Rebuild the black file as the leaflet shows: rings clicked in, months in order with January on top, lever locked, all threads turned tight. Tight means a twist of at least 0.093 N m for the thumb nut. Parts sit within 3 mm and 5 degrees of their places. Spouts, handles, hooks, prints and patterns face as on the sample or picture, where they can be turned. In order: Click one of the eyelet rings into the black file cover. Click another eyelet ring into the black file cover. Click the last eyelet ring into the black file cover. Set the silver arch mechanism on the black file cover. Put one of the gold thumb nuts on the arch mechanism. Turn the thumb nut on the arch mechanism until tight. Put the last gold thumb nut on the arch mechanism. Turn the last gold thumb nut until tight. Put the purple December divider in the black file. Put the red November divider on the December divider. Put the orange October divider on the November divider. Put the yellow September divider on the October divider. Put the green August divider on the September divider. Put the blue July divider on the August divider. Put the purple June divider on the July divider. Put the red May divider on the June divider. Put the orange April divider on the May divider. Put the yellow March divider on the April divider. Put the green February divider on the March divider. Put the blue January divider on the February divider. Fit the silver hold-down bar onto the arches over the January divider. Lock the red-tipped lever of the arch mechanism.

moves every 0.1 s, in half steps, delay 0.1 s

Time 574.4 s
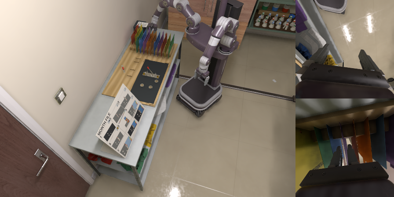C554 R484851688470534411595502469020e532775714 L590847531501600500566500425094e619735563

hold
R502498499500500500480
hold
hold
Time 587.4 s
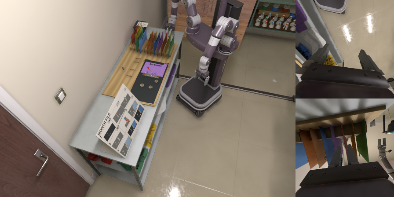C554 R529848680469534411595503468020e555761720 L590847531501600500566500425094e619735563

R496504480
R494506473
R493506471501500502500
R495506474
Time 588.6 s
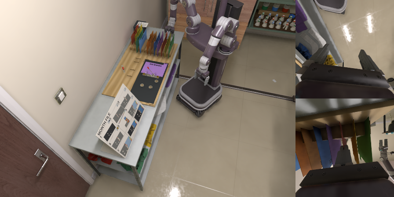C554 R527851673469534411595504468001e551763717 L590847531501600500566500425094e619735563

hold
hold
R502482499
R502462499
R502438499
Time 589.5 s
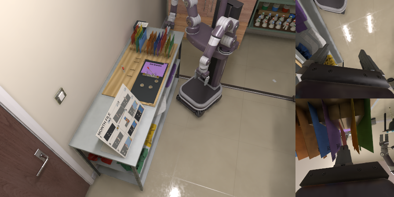C554 R526834672468533411594503467001e555748709 L591847531501600500566500425094e619735563

R458406443478514488500
R456410436476514488500
R455414432475516486500
R454420428473518485500
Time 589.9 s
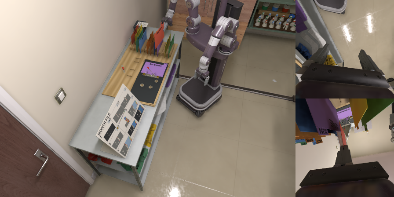C554 R517815660463525410591489460001e556736696 L590847531501600500566500425094e619735563

R453424424470518484500
R454432422470518484500
R458440421470520484500
R462448421470522484500
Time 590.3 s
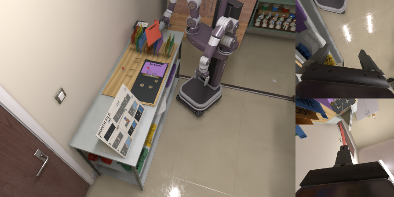C554 R507799645454513412583470452001e558729682 L590847531501600500566500425094e619735563

R467456422470522484500
R471468423470520484500
R474478426470520484500
R480488431470522484500
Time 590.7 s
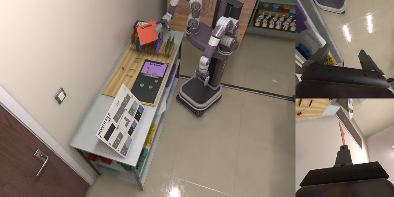C554 R499791628442502418570450449001e559726671 L591847531501600500566500425094e619735563

R485496434470522484500
R492508436472522483500
R497518440472524483500
R505530444472524483500
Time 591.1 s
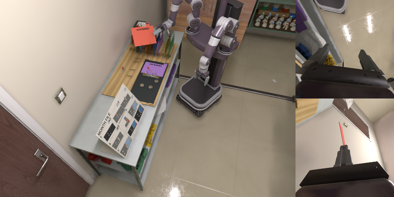C554 R495790614430494429555432451001e557728660 L590847531501600500566500425094e619735563

R510538449475524485500
R514548454475524485500
R520554461474524483500
R526562467474526483500
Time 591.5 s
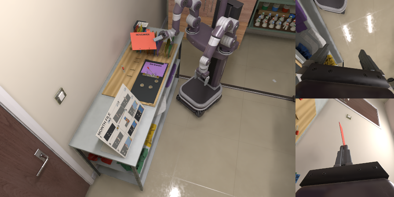C554 R496798603417491444538418457000e554735642 L590847531501600500566500425094e619735563

R531566472477526484500
R535574477477526486500
R537580485477528484500
R541588490478528483500
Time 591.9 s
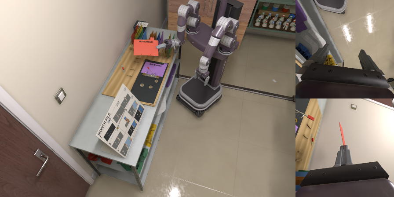C554 R502812596408492462521408468000e559748622 L591847531501600500566500425094e619735563

R541592492478528483500
R542598494478526483500
R541600496480526483500
R534598494483522484500
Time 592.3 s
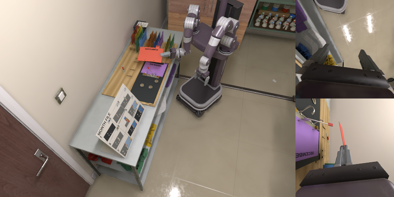C554 R510831594402499483505402481000e569764607 L591847531501600500566500425094e619735563

R524590491486518487500
R513568488491512492500
R503544489
R500520494499500496500
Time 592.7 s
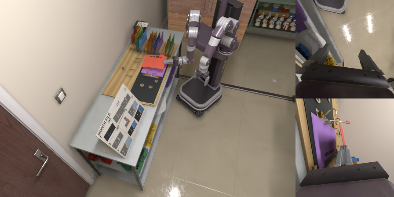C554 R516850592400505497495401491000e575779600 L591848531501600501566500425094e619735563

hold
hold
hold
hold
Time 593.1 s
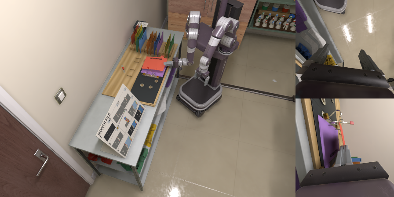C554 R516853591400507497493401491000e575780599 L591848531501600501566500425094e619735563

hold
R499498504
hold
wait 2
R494498487
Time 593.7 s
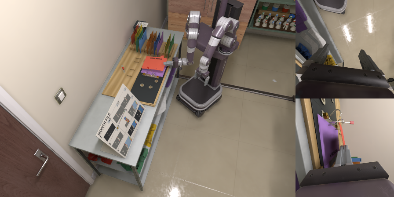C554 R516853591400507497493401491000e575780600 L591848531501600501566500425094e619735563

R490496472
R490498472
R494502481
R498506492
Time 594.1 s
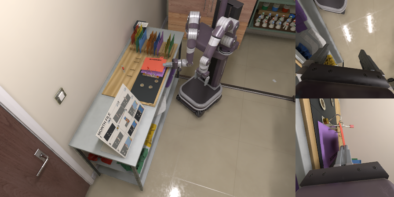C554 R514853586400507497493401491000e574781599 L591848531501600501566500425094e619735563

R499510498
R501516502
R501520502
R501522502
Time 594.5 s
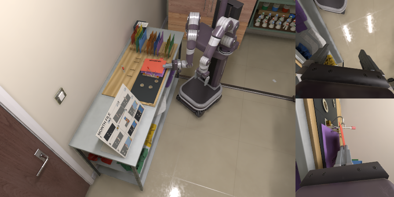C554 R514855585400507497493401491000e574783598 L591848531501600501566500425094e619735563

R501524502
R502522499
R502520499500500500500
hold
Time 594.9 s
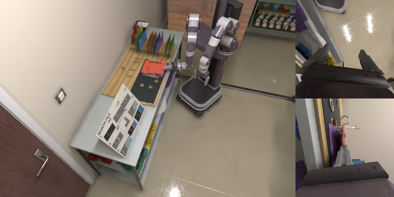C554 R514860585400507497493401491000e574788597 L591848531501600501566500425094e619735563

R501502502
hold
hold
R501500502500500500510
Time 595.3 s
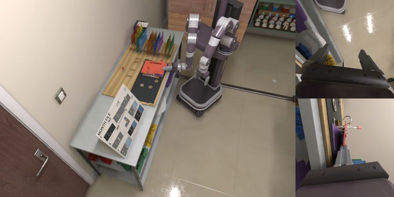C554 R514862585400507497493401491000e574790597 L591848531501600501566500425094e619735563

R501498502500500500509
hold
hold
R508498506
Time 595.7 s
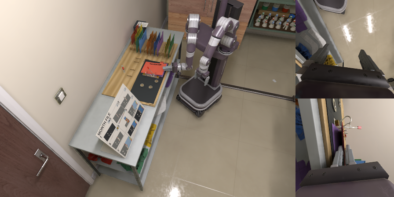C554 R514862585400507497493401491010e574790597 L591848531501600501566500425094e619735563

R522498510
R538498516
R551498518
R543478519502498501500
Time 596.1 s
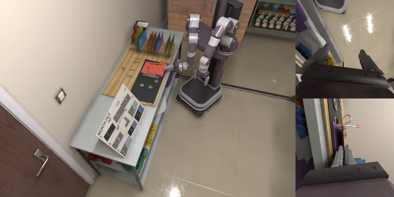C554 R518862586400507497493401491009e578790597 L591848531501600501566500425094e619735563

R522444519504496501500
R494414516511490501500
R472400517517486501500e471402523 Le500502500
R453396518522482504500
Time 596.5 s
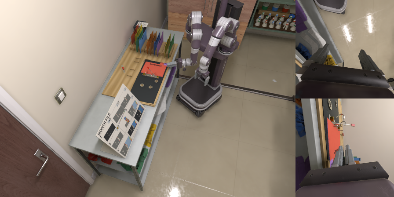C554 R523852589401507493494401486009e582779599 L591848530501600501566500425094e619735563

R443400519526478505500
R438410522529476506511
R436418525531476507500
R438426531531478507500
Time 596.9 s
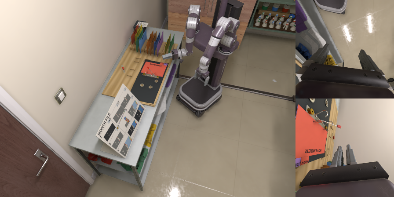C554 R512832593403508478500405468020e570759609 L591848531501600501566500425094e619735563

R442434536529478508500
R447442541529476508500
R450450544529476508500
R456458550530476510500
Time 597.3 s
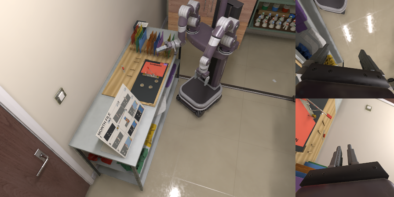C554 R501820598406509466510414451020e558744626 L591848531501600501566500425094e619735563

R461464557530476510500
R469470563530476510500
R474478568531476512500
R480484573529476512500
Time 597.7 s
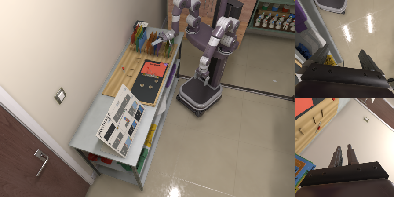C554 R492811609413513452525427436020e551735646 L590848531501600501566500425094e619735563

R486490579529476512500
R491496584527476513500
R497502588527476513500
R505510594527474513500
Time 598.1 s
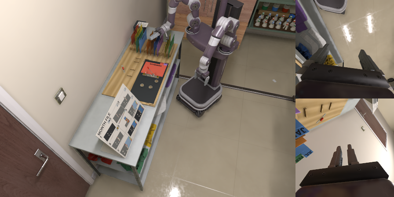C554 R488809627422517439545447428020e549732664 L590847531501600501566500425094e619735563

R512514597525472515500
R517520599523472516500
R520526603523472514500
R524532603523472514500
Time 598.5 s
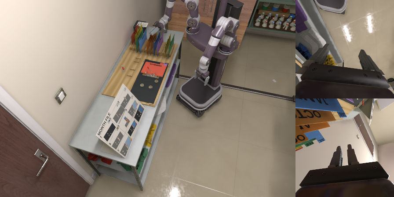C554 R489811644432521430562464430020e548734682 L590847531501600501566500425094e619735563

R529538600521472515500
R533544597519472515500
R534550594519470513500
R533558590518470511500
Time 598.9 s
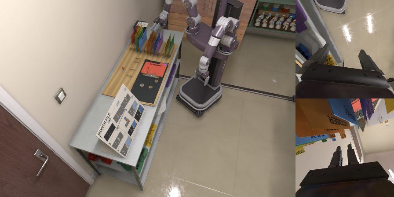C554 R494818666445525420578482440020e547741699 L590847531501600501566500425094e619735563

R533568584516470512500
R528580567514472513500
R522592546513476509500
R513586521510482505500
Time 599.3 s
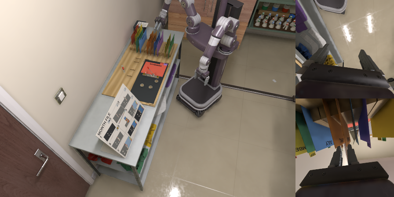C554 R502834687462531413591499460020e545754714 L590847531501600501566500425094e619735563

R504564501505490503500
R500536492502496501500
R500514494
hold
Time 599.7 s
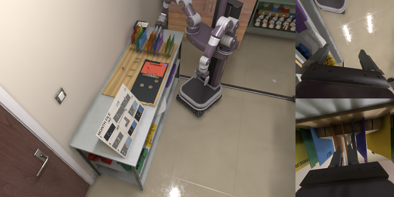C554 R503848689469534411595503468020e541766719 L590847531501600500566500425094e619735563

hold
hold
hold
R501498498
R503498495
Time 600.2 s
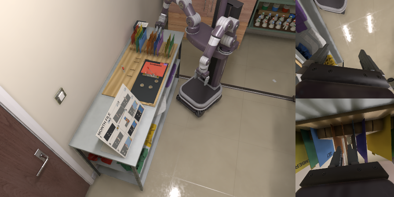C554 R503848689469534411595503468020e541766719 L590847531501600500566500425094e619735563

hold
hold
hold
R499498490
R496500480
